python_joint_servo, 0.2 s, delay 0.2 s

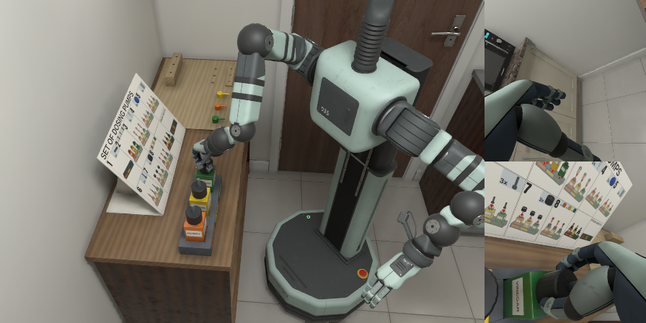R joints 129 -10 26 101 59 -29 81, 474 -188 149, 0 -1 -100, 8 -100 1, 40, tips 13 12 105, 20 62 105, 6 67 106, -9 36 47. L joints 128 112 77 133 80 8 -73, 341 420 192, 1 1 -100, -100 5 -1, 81, tips 13 10 103, 18 -89 104, 3 -89 105, -11 -90 102. Torso joints 776. Base. Camera 849 584 1067, -38 -57 -73, -83 56 0
right.servo_j([2.245, -0.173, 0.459, 1.758, 1.026, -0.499, 1.411])
right.gripper.move(0.040)
right.move_thumb(0.013, 0.012, 0.105)
right.move_index(0.020, 0.062, 0.105)
right.move_middle(0.006, 0.067, 0.106)
right.move_ring(-0.009, 0.036, 0.047)
left.servo_j([2.231, 1.963, 1.339, 2.319, 1.396, 0.133, -1.276])
left.gripper.move(0.081)
left.move_thumb(0.013, 0.010, 0.103)
left.move_index(0.018, -0.089, 0.104)
left.move_middle(0.003, -0.089, 0.105)
left.move_ring(-0.011, -0.090, 0.102)
torso.move(0.776)
base.move(0.000, 0.000, 0.000)

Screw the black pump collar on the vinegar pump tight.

right.servo_j([2.389, -0.069, 0.397, 2.112, 0.754, 0.091, 0.924])
right.gripper.move(0.051)
right.move_thumb(0.012, 0.008, 0.105)
right.move_index(0.019, 0.071, 0.105)
right.move_middle(0.006, 0.072, 0.106)
right.move_ring(-0.009, 0.034, 0.053)
left.servo_j([2.230, 1.960, 1.338, 2.319, 1.395, 0.134, -1.273])
